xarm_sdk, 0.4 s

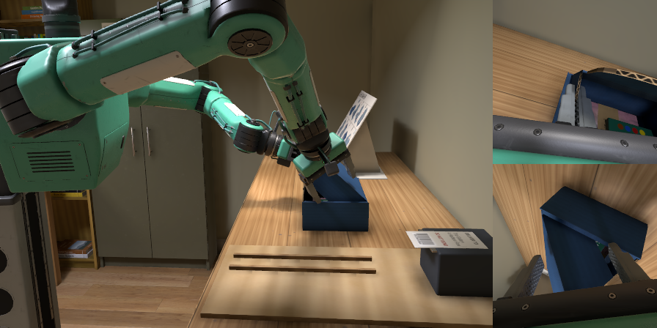R 633 -19 108, 41 47 -78, -84 -15 -52, 89. L 647 183 122, 93 -12 -34, -9 -99 11, 2. Base. Camera 382 -1048 392, 5 98 -21, 100 -6 -3
right.set_servo_cartesian([633.0, -19.3, 108.0, -146.2, 19.7, -67.4])
right.set_gripper_position(689)
left.set_servo_cartesian([647.0, 183.3, 122.5, 162.2, -69.4, 11.4])
left.set_gripper_position(17)
base.move(0.0, 0.0, 0.0)

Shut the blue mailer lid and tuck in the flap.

right.set_servo_cartesian([633.2, -20.4, 96.1, -145.8, 19.1, -67.6])
right.set_gripper_position(714)
left.set_servo_cartesian([648.0, 183.6, 120.4, 161.7, -68.9, 11.8])
left.set_gripper_position(156)
